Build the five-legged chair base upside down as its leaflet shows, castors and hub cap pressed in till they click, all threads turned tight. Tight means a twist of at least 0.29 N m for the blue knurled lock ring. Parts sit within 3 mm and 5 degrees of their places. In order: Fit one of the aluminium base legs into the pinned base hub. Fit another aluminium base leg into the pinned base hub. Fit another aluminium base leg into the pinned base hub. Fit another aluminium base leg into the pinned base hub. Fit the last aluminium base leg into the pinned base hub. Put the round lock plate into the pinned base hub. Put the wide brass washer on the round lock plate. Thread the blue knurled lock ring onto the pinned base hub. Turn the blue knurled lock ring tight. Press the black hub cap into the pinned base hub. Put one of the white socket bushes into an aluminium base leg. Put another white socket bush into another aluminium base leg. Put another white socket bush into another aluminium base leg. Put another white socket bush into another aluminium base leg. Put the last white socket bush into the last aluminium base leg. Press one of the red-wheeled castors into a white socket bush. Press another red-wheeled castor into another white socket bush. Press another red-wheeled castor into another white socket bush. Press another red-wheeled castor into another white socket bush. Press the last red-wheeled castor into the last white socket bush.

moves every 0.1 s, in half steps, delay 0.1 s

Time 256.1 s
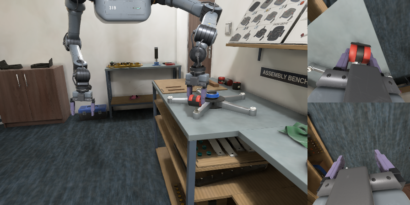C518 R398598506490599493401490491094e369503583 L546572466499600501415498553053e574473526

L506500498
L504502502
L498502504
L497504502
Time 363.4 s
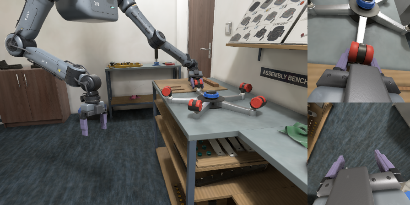C518 R430598451499599488443490418094e351503478 L574582579505563422400499493054e505502582

L494502490
L494498490
hold
hold
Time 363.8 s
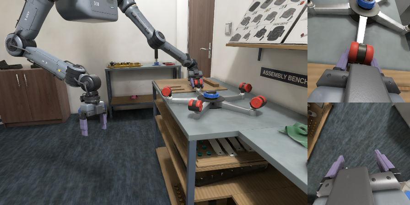C518 R429598451499599488443490418094e351503478 L574582579505564423400498493054e504502581

hold
L501494494
L505490497
L505488497
hold
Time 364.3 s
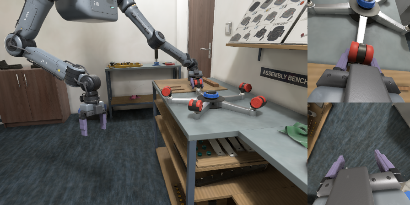C518 R429598451499599488443490418094e351503478 L574582579504564423400498493054e504502580

hold
hold
L506488498
L506486498
hold
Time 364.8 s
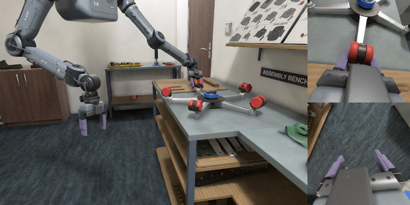C518 R429598451499599488443490418094e351503478 L574582579504564424400498493054e504502580

L504488500495504496500
hold
hold
L504496500
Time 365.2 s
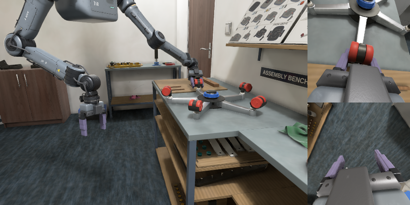C518 R429598451499599488443490418094e351503478 L574581579504564424400498493054e504502580

L503500498495504496516
hold
L502494499
hold
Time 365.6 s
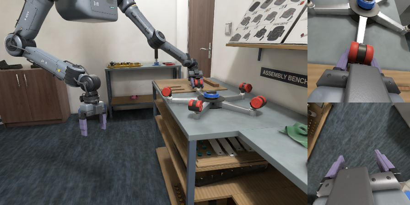C518 R429598451499599488443490418094e351503478 L574582579504564423400498493054e505502581

hold
hold
L498500504
L496488519
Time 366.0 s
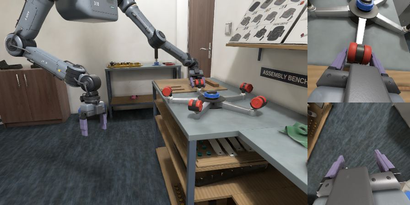C518 R429598451499599488443490418094e351503478 L575581579504563422400499495070e505501581

L496472538
L499462550
L498458553
L497456554503500501500
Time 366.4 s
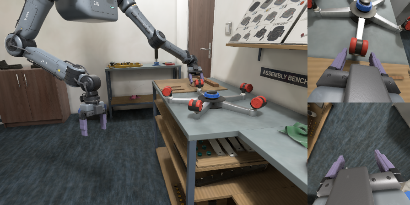C518 R429598451499599488443490418094e351503478 L574574588504563422400500495070e505501582

L492456550507500500514
L477458531523500502500
L461460510540500503500
L456462495546500502520
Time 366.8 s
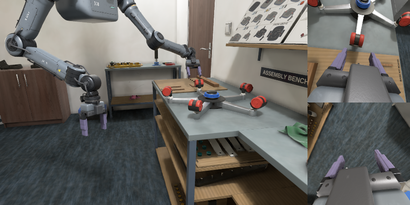C518 R429598452499599488443490418094e351503478 L571564597504573431400500494074e503503580

L460468490543500501500
L469474492534500502500
L483486492519500500500
L495498496
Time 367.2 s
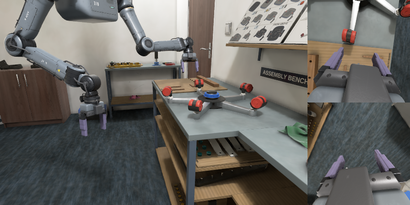C518 R429598451499599488443490418094e351503478 L563557595503590456400500494090e486511571

hold
hold
hold
hold
